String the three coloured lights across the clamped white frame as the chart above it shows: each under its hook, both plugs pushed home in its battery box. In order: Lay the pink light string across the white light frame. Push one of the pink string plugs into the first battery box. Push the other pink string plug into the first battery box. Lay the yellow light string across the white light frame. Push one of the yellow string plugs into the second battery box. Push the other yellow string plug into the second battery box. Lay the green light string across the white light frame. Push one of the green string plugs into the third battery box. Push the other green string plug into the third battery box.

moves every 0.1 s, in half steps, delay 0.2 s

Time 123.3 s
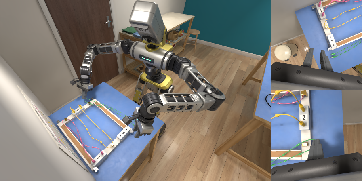C546 R398672399480591465413500550000e405621490 L496638315471596493474500597022e579603339

R500528500 L494530553489538470500
R500520494500502500500 L493540560490544462500e447490496
R501510487500506500500 L492546564490548460500e438488498
R501502477500510500500 L493552566489550458500
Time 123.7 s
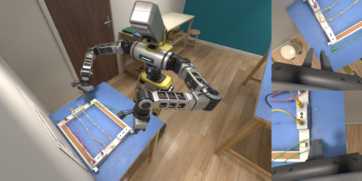C546 R398677399480591465413500550000e405623490 L495643323485599492494507600022e573602338

R501500472500514500500 L493558566489550458500
R505498470500516500500 L492564564490548460500
R511500472500518500500 L490570563489548461500
R520500477500514500500 L488570559489546464500e413504520
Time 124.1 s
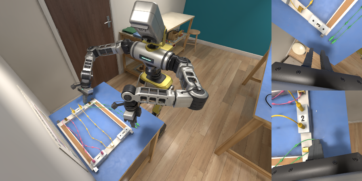C546 R398679395477592467417500556000e405624485 L493654337512598484533511594022e558601338

R524500481499510502500 L491566553491542465500e414504526
R523500483 L493550539494532473500e435508523
R519500487 L496534526496520483500e454504519
R509500492 L498516511498510493500e478496510
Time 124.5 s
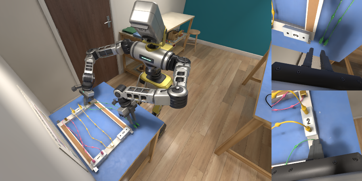C546 R401678390474591469424500564000e405626478 L491669349531590469565504576022e540603342

hold
hold
hold
L506512490500498500495
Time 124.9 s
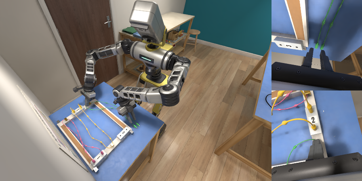C546 R404679388473591469424500565000e405627476 L490673353535587464572500569022e534603345

L513526482500496500494
L516536482500496500500
L512536486
L508532491499498502500
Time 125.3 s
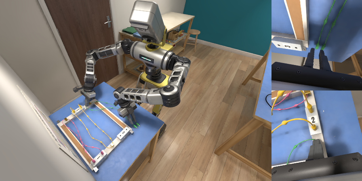C546 R404679388473591469424500565000e405627476 L492676351535587465571500570016e535605344

L505524494
L503514497
hold
hold
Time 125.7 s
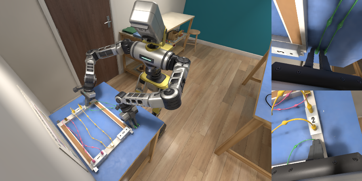C546 R404679388473591469424500565000e405627476 L494683349535587465570500571016e537608344

L500498500500500500484
hold
hold
hold
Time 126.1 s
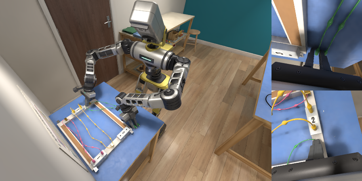C546 R404679388473591469424500565000e405627476 L494683349535587465570500571016e537609344

hold
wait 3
L500482500
L500462500
L497444497502494510500
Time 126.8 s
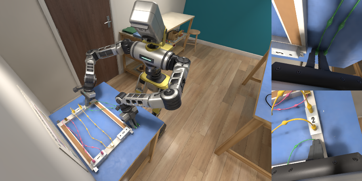C546 R404679388473591469424500565000e405627476 L494683349535587465570500571010e537608344

L492440493504488520500
L485452487508480536500
L479470482512472550500
L476478479512466559500
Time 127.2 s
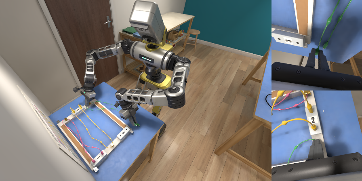C546 R404679388473591469424500565000e405627476 L493673348530590467567504574010e541603342

L476482479512466559500
L474484478512466559500
L476486476511466560500
L476488476511466560500
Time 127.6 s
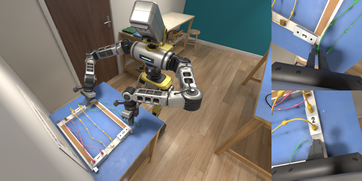C546 R404679388473591469424500565000e405627476 L488667344498598479543520588010e559603338

L476490476512468559500
L476494473512468559500
L477496472513466562500e565532514
L478498473513466562500
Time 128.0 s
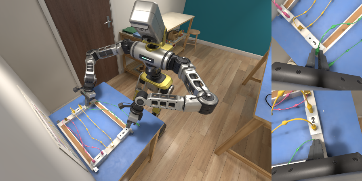C546 R404679388473591469424500565000e405627476 L483664339460590482509523597010e576609338

L480500472512468559500
L477506472511470552500
L476510473507476543500
R500500500 L476512482503486527500
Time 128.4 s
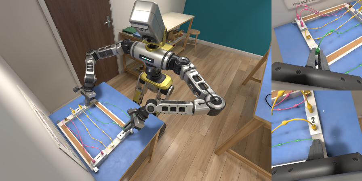C546 R404679388473591469424500565000e405627476 L478664332430567476477510597010e588617341

L481512489501494511500
L488508495500498503500
hold
L500500500
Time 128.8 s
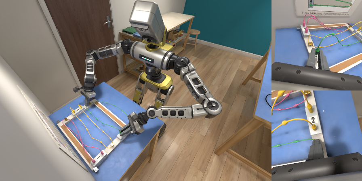C546 R404679388473591469424500565000e405627476 L473666328420552470465500593010e588626343

hold
hold
hold
hold
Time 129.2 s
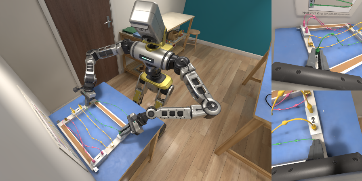C546 R404679388473591469424500565000e405627476 L473667328420552469464500593010e588627343

hold
L498510506
L498520511
L499528507501498498500
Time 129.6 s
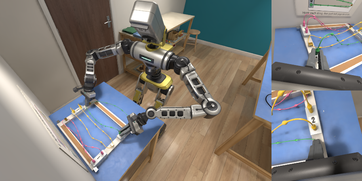C546 R404679388473591469424500565000e405627476 L473667328420552469464500593010e588627343

L500528503
L500528500
R500500500 L502534501
L502540501e496510502
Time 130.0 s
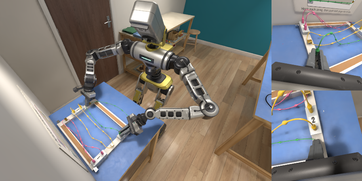C546 R404678388473591469424500565000e405627476 L472671330421552469464500593010e587630344

L502544501
L502538501
L502536501
L502520501
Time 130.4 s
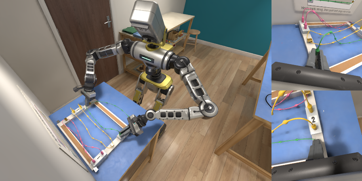C546 R404678388473591469424500565000e405627476 L472673330419549468464501593010e587632345

L502504501
L502502501
hold
hold
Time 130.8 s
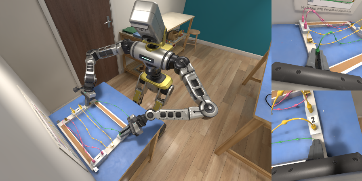C546 R404679388473591469424500565000e405627476 L472673330420551469464500593010e587631344

hold
L502502501501500498512
hold
hold
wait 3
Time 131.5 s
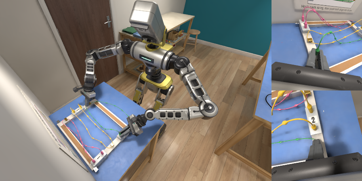C546 R404678388473591469424500565000e405627476 L472673330421552469463500593010e587630344

hold
L500498500
L502498501
L509492502
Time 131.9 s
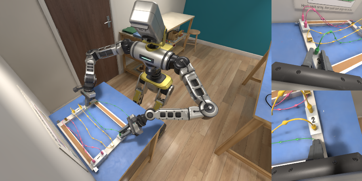C546 R404678388473591469424500565000e405627476 L472673330421553469463500593022e587630344

L517484507498502499500
L528476514497506492500
L533474523496512480500
L530480529492520467500
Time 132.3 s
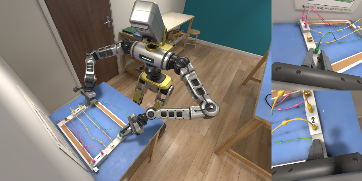C546 R404678388473591469424500565000e405627476 L474671331421553469464500593022e589629344

L524488534490526454500
L518494534489530448500e462446480
L518498534489534443500e449450479
L519502533488534441500e441452480
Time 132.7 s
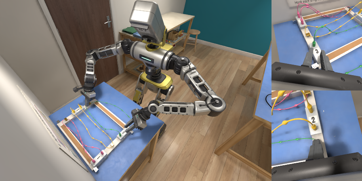C546 R404678388473591469424500565000e405627476 L481667336431568476478512597022e589619342

L520504531489534443497
L522506530488534444497
L520506531486534443500
L522510530486532443500
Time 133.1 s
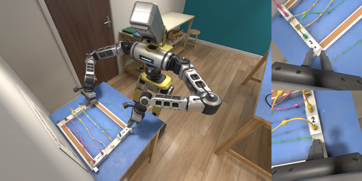C546 R404679388473591469424500565000e405627476 L485667343460590482510524597020e577609338

L520510528488532444500
L522514527488532444500
L520514526488532444500
L519516524489532445500
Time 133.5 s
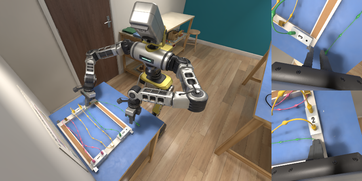C546 R404678388473591469424500565000e405627476 L490669350495598479544521587019e560604338

L517516523490528451500
L514512518490520462500
L508508509494514476500
L503504505496508489500
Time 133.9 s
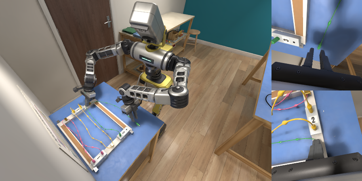C546 R404678388473591469424500565000e405627476 L494672355527591468568505573019e541602342

L502502501500502497500
hold
hold
L505514494500498500500
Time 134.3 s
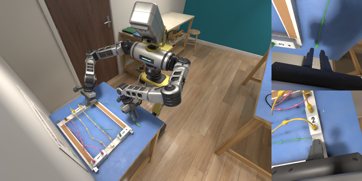C546 R404678388473591469424500565000e405627476 L495673357535586463573500568019e536603344

L512526486499496502500
L514534483
L511536488502498501500
L507532492
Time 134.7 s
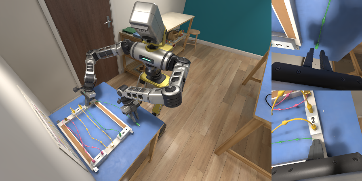C546 R404678388473591469424500565000e405627476 L496676355535586464572500569019e537604344

L505524494
L503512497
L501504498500500500481
hold
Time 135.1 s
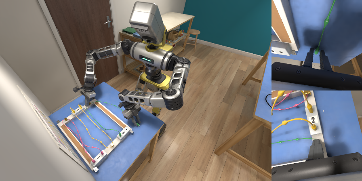C546 R404678388473591469424500565000e405627476 L498683353535587465571500570019e539608343

hold
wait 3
L500498500
L500482500
L500462500499498502500
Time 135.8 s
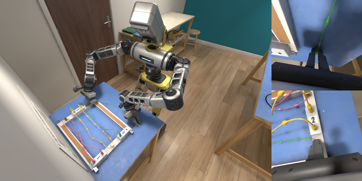C546 R404678388473591469424500565000e405627476 L498683353535587465571500570010e539608343

L496446499501494508500
L493442496505490518500
L489452491511482536500
L485468487515474550500e587488480
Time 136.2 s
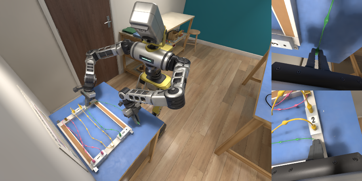C546 R404678388473591469424500565000e405627476 L498676353533588465570502571010e541604342

L483478486515470556500e594496484
L481482486515468559500
L479484484517468560500
L480486483517470560500
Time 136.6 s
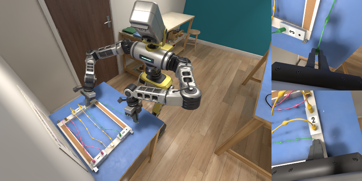C546 R404678388473591469424500565000e405627476 L495668350507597477554515583010e557601338

L480488483515470559500
L482490481515470559500
L480492480515470559500
L482496479517470560500
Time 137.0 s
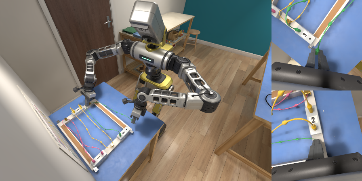C546 R404679388473591469424500565000e405627476 L491665347468594486524522595010e578606339

L482498479517468560500
L483500477517468557500
L480504480515474550500
L479510482511480542500
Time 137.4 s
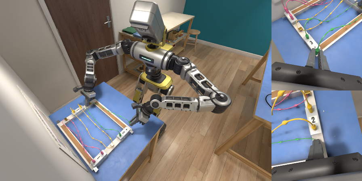C546 R404678388473591469424500565000e405627476 L487664342434574485493514599010e594614343

L479514487506488527500
L483512493502494510500e489516498
L487506497
hold
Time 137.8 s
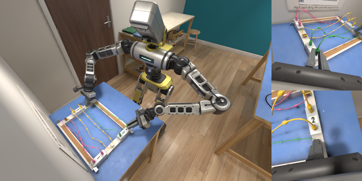C546 R404678388473591469424500565000e405627476 L482666339418553480476500597010e598623347

L500502500500500500500
hold
hold
L502510504
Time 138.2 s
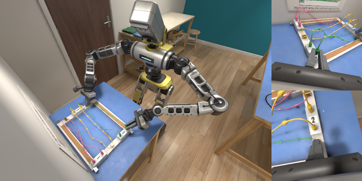C546 R404679388473591469424500565000e405627476 L481667338418552479475500597010e597623346

L503520508
L501526508499500502500
L499528504
L500530503
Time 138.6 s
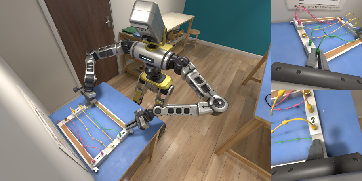C546 R404678388473591469424500565000e405627476 L481669339418552479475500597010e597625346

L503534500e499524507
L501540498e498526506
L500542500e496524505
L503538500e495516503
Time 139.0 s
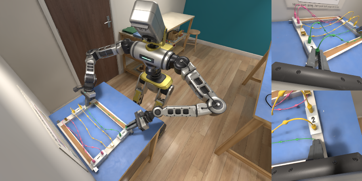C546 R404678388473591469424500565000e405626476 L481672340416550478475501597010e597629348

L503536500
L503520500
L503504500
L503502500
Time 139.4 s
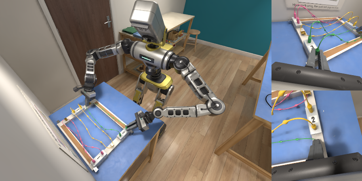C546 R404678388473591469424500565000e405627476 L481673340415548478475501597010e598631349

hold
hold
L503500500
hold
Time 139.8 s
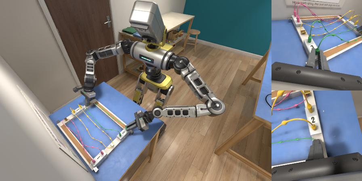C546 R404679388473591469424500565000e405627476 L481673340417551478475500597010e597630348

R500500500500500500513 L503500500501500498512
hold
hold
hold
R502500501 L502500501
